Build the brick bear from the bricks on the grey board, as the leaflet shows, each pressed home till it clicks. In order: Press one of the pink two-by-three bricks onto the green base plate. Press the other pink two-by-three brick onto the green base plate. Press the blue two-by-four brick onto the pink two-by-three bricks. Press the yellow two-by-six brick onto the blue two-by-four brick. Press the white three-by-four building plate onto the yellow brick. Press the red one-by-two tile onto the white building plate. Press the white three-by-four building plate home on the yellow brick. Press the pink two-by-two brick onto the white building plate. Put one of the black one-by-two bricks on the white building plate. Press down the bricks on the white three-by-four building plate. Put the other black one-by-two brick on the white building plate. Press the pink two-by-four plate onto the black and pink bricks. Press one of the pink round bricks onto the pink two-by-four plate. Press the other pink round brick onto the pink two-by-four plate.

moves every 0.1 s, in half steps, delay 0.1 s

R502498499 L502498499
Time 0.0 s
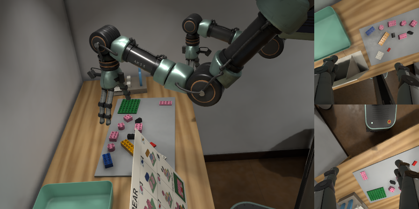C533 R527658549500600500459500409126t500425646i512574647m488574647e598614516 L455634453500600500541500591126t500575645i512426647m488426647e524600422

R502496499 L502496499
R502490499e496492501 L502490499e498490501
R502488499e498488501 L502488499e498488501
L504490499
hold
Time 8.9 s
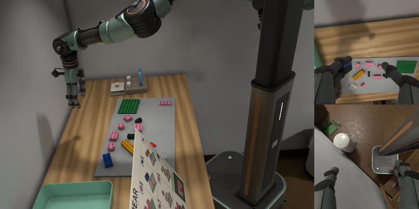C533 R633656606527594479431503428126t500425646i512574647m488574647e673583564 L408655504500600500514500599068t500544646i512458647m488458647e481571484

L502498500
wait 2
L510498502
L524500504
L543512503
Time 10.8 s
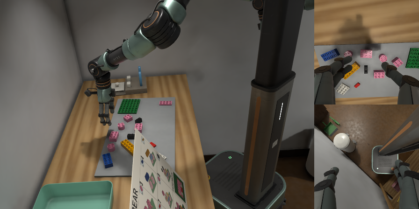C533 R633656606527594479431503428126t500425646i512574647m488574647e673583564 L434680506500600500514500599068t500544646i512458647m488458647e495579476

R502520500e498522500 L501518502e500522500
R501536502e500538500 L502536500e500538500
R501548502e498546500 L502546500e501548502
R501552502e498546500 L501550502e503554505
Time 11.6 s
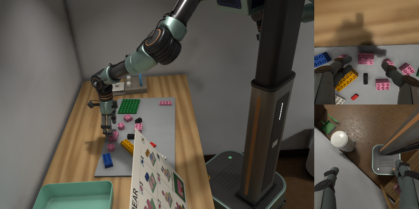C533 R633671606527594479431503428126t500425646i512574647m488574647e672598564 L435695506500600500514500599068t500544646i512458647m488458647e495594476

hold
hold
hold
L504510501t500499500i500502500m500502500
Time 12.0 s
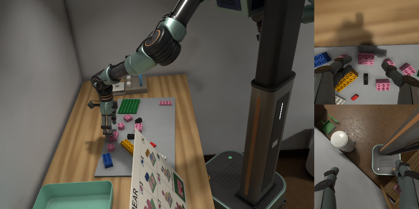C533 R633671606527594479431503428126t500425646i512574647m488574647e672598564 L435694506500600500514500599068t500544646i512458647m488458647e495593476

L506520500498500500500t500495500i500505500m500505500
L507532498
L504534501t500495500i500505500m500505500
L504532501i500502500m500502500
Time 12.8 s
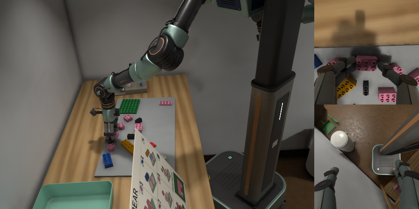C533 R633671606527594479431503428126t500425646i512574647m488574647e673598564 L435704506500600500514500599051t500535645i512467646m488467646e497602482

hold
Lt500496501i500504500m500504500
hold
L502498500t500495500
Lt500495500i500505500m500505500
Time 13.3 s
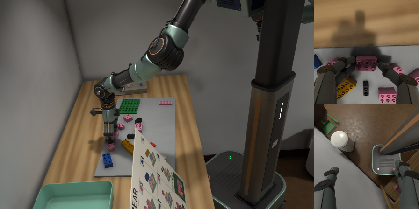C533 R633671606527594479431503428126t500425646i512574647m488574647e673598564 L435704506500600500514500599048t500533646i512468646m488468646e497602482

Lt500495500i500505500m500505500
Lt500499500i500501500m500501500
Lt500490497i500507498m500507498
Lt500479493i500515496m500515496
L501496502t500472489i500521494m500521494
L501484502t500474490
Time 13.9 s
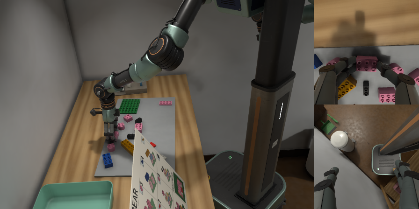C533 R633671606527594479431503428126t500425646i512574647m488574647e673598564 L435704506500600500514500599042t500529645i512470646m488470646e497602482

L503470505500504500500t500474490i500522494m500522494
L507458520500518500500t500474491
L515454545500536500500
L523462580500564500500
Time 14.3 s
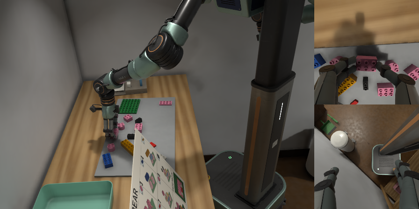C533 R633671606527594479431503428126t500425646i512574647m488574647e672598564 L436698509500600500522500597032t500524643i512474645m488474645e496597478

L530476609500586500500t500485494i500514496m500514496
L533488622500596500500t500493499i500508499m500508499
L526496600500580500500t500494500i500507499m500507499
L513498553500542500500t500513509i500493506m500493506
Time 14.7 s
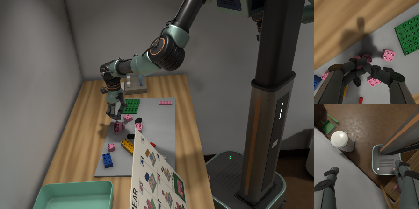C533 R633671606527594479431503428126t500425646i512574647m488574647e672598564 L442693531499600500574501567000t500501637i512494641m488494641e500606486

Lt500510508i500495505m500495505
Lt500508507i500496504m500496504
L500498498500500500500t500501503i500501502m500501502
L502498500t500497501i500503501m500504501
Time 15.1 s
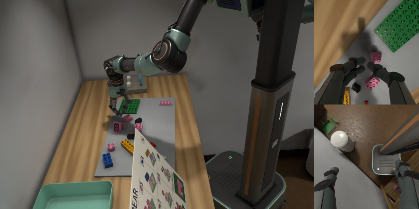C533 R633671606527594479431503428126t500425646i512574647m488574647e672598564 L443693534499600500581501559005t500511645i512489646m488489646e500607487

Lt500495500i500505500m500505500
L501494496500494500500t500510500i500491500m500491500
L496488484500486500500t500520500i500482500m500481500
L491486465502472499500t500528500i500474500m500475500
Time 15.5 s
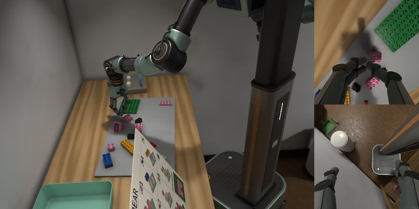C533 R633671606527594478431503428126t500425646i512574647m488574647e673598564 L443692534499600500579501561007t500513646i512488647m488488647e500606485

L487490447502458499500t500526500i500474500m500474500
L483496428500444500500
L479502414500432500500
L479506414500430500500
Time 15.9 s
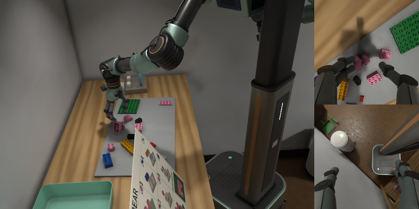C533 R633671606527594479431503428126t500425646i512574647m488574647e673598564 L439691521500600500555500584063t500541646i512461647m488461647e496596478

L482508427500440500500
L487510447500456500500m500499500
L492510467500472502500i500499500
L498506483498484501500
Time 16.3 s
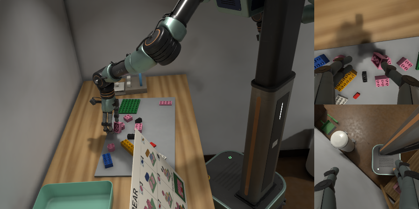C533 R633671606527594479431503428126t500425646i512574647m488574647e673598564 L436694507500600501519499598067t500543646i512459647m488459647e495592475

L500506492
hold
L502504500
L502504500498502500500t500501500
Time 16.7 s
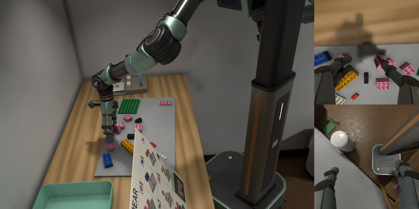C533 R634671606527594479431503428126t500425646i512574647m488574647e673598564 L435694506500600501513499599067t500543646i512458647m488459647e495592475

hold
hold
L507500514498516500500
L510496527498530500500
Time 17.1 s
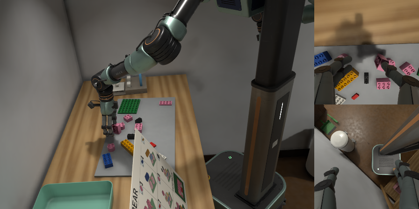C533 R634671606527594479431503428126t500425646i512574647m488574647e672598564 L435694506500600501514499599068t500543645i512458647m488459647e495592475

L512502534498538501500
L509508531498538501500
L504514517498530500500
L498516501498522500500
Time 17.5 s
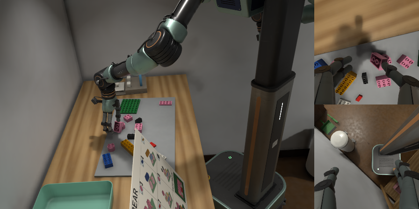C533 R633671606527594479431503428126t500425646i512574647m488574647e672598564 L436695512500600500539500592068t500544645i512458647m488459647e496597478

L493514488498512500500t500498500
L490510475
L488508468t500494501
L486510465t500491501
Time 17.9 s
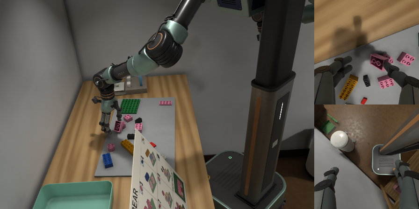C533 R634671606527594478431503428126t500425646i512574647m488574647e673598564 L435695511500600502545498589074t500549645i512458647m488459647e495596479

L488512466t500490501
L489514470t500489501
L499508487t500488501
L507502504t500488501
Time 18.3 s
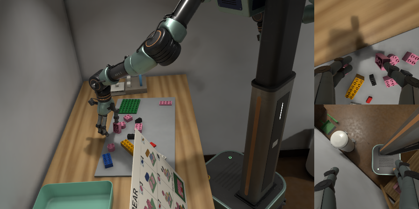C533 R634671606527594478431503428126t500425646i512574647m488574647e672598564 L432694506501600503545497589070t500546645i512458647m488459647e494595478

L510502509t500491501
L508504502
hold
Lt500498500
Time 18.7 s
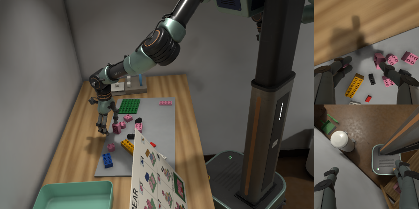C533 R634671606527594479431503428126t500425646i512574647m488574647e672598564 L433694508500600501545499589063t500538646i512458647m488459647e494594477

L503504497t500499500
L501492494t500501500
L503480495t500502500
L506478510t500504500
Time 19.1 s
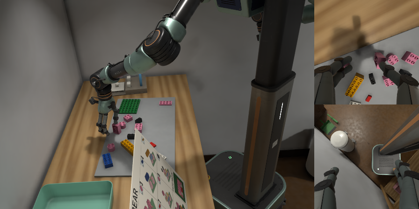C533 R633671606527594479431503428126t500425646i512574647m488574647e673598564 L434693507500600500545500589062t500538646i512458647m488459647e494592476

L513488522t500504500
L517502531t500504500
L518514534
L511524523
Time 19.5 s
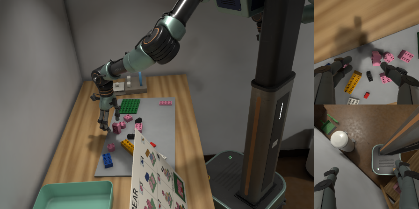C533 R633671606527594479431503428126t500425646i512574647m488574647e673598564 L436692511500600500545500589067t500542646i512458647m488459647e495594476

L503528505
L495520488
L489508479
L486502474
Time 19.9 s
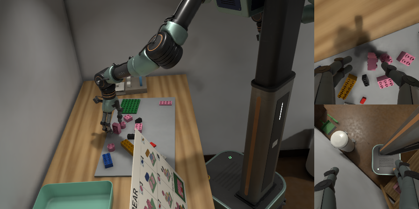C533 R633671606527594479431503428126t500425646i512574647m488574647e673598564 L436697512500600500546500589067t500543646i512458647m488459647e496598479

L487500472
L487498470
L487496470
L487494472
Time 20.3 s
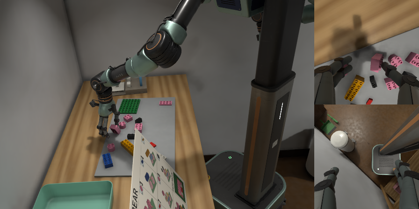C533 R633671606527594479431503428126t500425646i512574647m488574647e673598564 L433697505500600500546500589068t500543646i512458647m488459647e495596479

L489492479
L501488496
L511486515
L510490517
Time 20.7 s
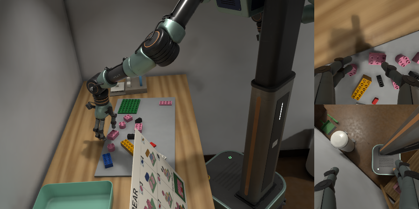C533 R633671606527594479431503428126t500425646i512574647m488574647e673598564 L432695503500600500545500589068t500543646i512458647m488459647e494594477

hold
L503498503
hold
L501498502t500496500i500504500m500504500
L506500510t500495500i500505500m500505500
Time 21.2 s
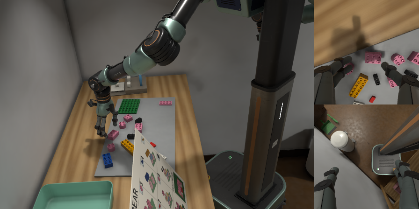C533 R633671606527594479431503428126t500425646i512574647m488574647e673598564 L432695504500600500545500589067t500543646i512458647m488459647e494594477

L510502519500502500500
L511512523i500502500
L509524523t500490498i500508499m500508499
L507532514t500496499i500503499m500503499
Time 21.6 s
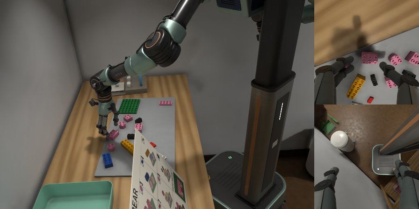C533 R633671606527594479431503428126t500425646i512574647m488574647e673598564 L434697508500600500546500589058t500538646i512463647m488463647e496598480

L504532507t500490499i500508499m500508499
L502524500t500503501i500498501m500497501
L500516500t500504501i500497501m500497501
L502508500m500495501
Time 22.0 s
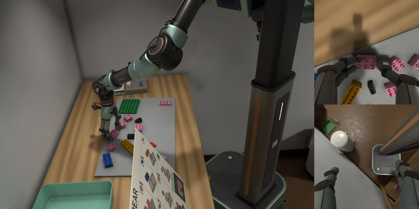C533 R633671606527594479431503428126t500425646i512574647m488574647e673598564 L434703509500600500546500589048t500532645i512467646m488467647e497603484

L501502502i500498500m500498500
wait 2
Lt500496500i500505500m500505500
Lt500495500
L500496498t500495500i500505500m500505500
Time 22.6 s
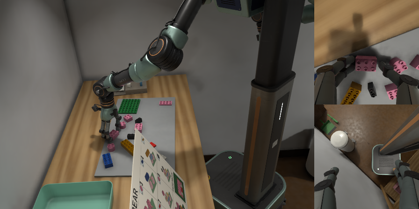C533 R633671606527594479431503428126t500425646i512574647m488574647e673598564 L434704509500600500546500589051t500535646i512466647m488466647e497603484

Lt500495500i500505500m500506500
Lt500498500i500506500m500506500
L501498502t500495499i500504499m500504499
Lt500484495i500510497m500510497
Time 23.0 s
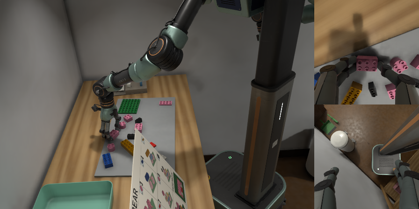C533 R633671606527594479431503428126t500425646i512574647m488574647e673598564 L434704509500600500546500589044t500532646i512471647m488471647e497603484

Lt500474491i500517495m500517495
L502496500t500471490i500520494m500520494
L502486500t500472490i500521494m500522494
L503472505500502500500m500522493
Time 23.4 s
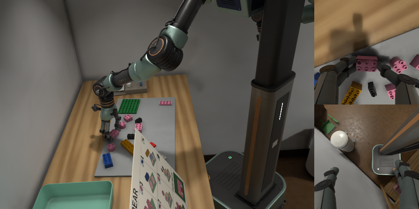C533 R633671606527594479431503428126t500425646i512574647m488574647e673598564 L434703509500600500546500589041t500529645i512471647m488471647e497602483

L508460518500512500500t500473490
L513454538500526500500
L523460572500548500500
L532474601500566500500
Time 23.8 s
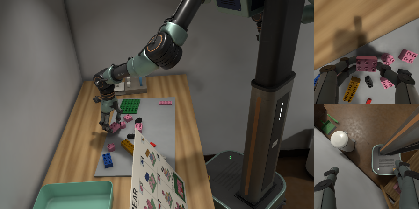C533 R633671606527594479431503428126t500425646i512574647m488574647e672598564 L436695516500600500562500578041t500529645i512471647m488471647e496599480

L538488619500578500500
L537496623500582500500
L535504621500580500500
L535508614500576498500
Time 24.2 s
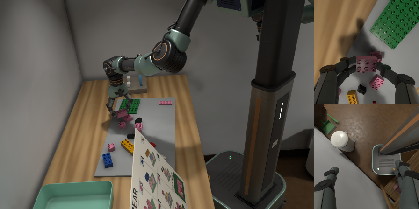C533 R633671606527594479431503428126t500425646i512574647m488574647e672598564 L444694542500600500595500532041t500529645i512471647m488471647e502612492

L530512599500566498500
L525516579500552500500
L516518550500534500500
L510516527500520500500
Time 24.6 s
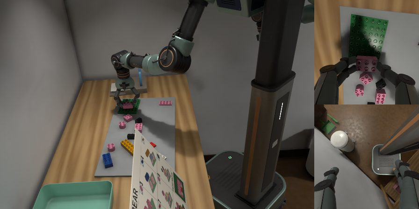C533 R633671606527594478431503428126t500425646i512574647m488574647e672598564 L449697559500600500600500493041t500529645i512471647m488471647e506620507

L505510512
L503502505502502500500
hold
hold
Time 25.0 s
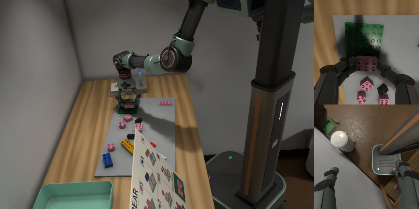C533 R633671606527594478431503428126t500425646i512574647m488574647e672598564 L449698560500600501599500489041t500529645i512471647m488471647e507621509

hold
hold
L500500498
hold
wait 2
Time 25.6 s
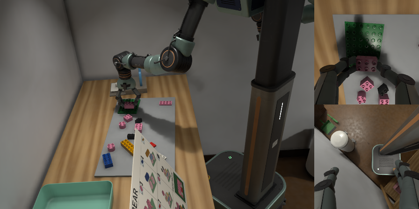C533 R633671606527594479431503428126t500425646i512574647m488574647e673598564 L449699560500600501599500489041t500529645i512471647m488471647e507621509

L498504500500502502500
L496510499
L498512500
L500508500
L502508499
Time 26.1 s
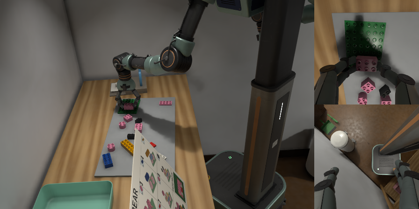C533 R633671606527594479431503428126t500425646i512574647m488574647e673598564 L448701560500600500599500488041t500529645i512471647m488471647e507621510

L502508500
hold
hold
hold
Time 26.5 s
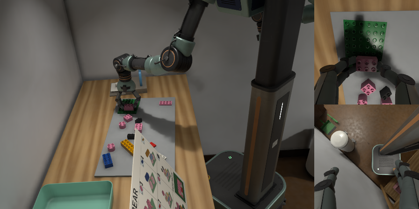C533 R634671606527594479431503428126t500425646i512574647m488574647e673598564 L448702560499600500599501488041t500529645i512471646m488471646e507621511

L502512500
L502520499
L502528499
L502532499
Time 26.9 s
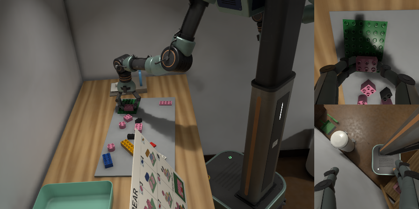C533 R634671606527594479431503428126t500425646i512574647m488574647e672598564 L448703560499600501599501488041t500529645i512471646m488471646e507622511

L502530499499500498500
hold
L502522499
L502516499
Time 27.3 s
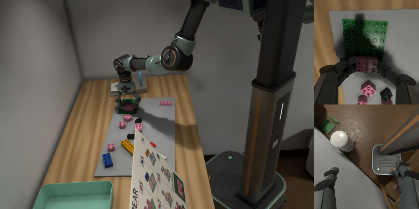C533 R634671606527594479431503428126t500425646i512574647m488574647e672598564 L448703560499600500599501488041t500529644i512471646m488471646e507622512

hold
hold
hold
L502510499t500486497i500511498m500511498
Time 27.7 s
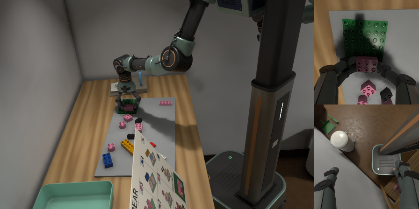C533 R634671606527594479431503428126t500425646i512574647m488574647e672598564 L448703560499600500599501488041t500529644i512471646m488471646e507622512

L502506499t500501500i500501500m500501500
L500504498t500502500i500499500m500499500
L502498499t500502500i500498500m500498500
L502488499t500503500i500496500m500496500
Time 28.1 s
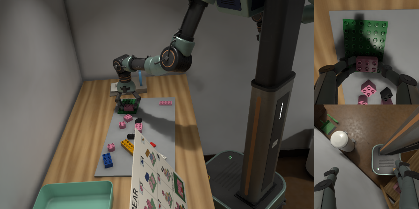C533 R633671606527594478431503428126t500425646i512574647m488574647e673598564 L448702560500600500599500488046t500533645i512469646m488469646e507622511

L503474497t500506500i500493500m500493500
L505456487t500506500
L512446470500498500500t500504501
L523458434500496500500t500502501
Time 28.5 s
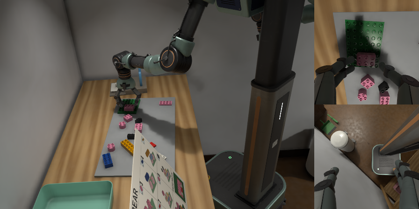C533 R633671606527594478431503428126t500425646i512574647m488574647e673598564 L449695557500600500599500489058t500538645i512463646m488463646e506619504

L535478395500496500500m500499501
L540492376500494500500
L541498372500494498500i500499501
L537504390502494499500
